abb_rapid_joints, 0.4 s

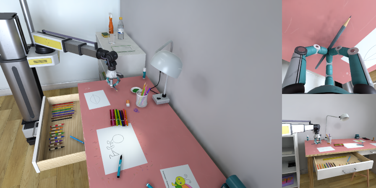R joints 47 133 133 0 -90 124, 527 -521 772, 0 -1 -100, -99 -15 0, 4, tips 0 -14 132, 6 4 133, -7 5 133. Torso joints 538. Camera 283 -1694 1510, 32 76 -56, 94 -35 6
MoveAbsJ [47.4,132.6,132.6,-0.3,-89.7,123.7], vmax, fine, tool0;
g_MoveTo 3.6;
Set_thumb [0.0,-13.6,132.4];
Set_index [6.0,4.5,133.0];
Set_middle [-6.8,4.8,132.6];
Set_torso [537.7];

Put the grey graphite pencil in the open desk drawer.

MoveAbsJ [51.1,130.0,130.0,-0.2,-89.6,103.0], vmax, fine, tool0;
g_MoveTo 0.0;
Set_thumb [0.0,-10.5,130.9];
Set_index [1.7,0.9,129.5];
Set_middle [-3.0,2.0,129.4];
